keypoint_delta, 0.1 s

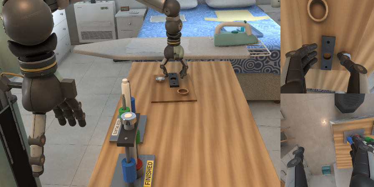R -181 334 450, 0 100 0, 19 0 98, 126, tips 0 -75 145, 23 74 147, 0 74 147, -23 74 147. L 129 573 1257, 1 100 0, -100 1 3, 55, tips 0 37 145, 23 -35 146, 0 -36 147, -23 -35 147. Base. Camera 1494, -3 47 88, 100 6 0

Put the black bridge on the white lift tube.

R500500500i500500500m500500500r500500500 L500511497496500499505500499t500500500i500500500r500500500 B500500500
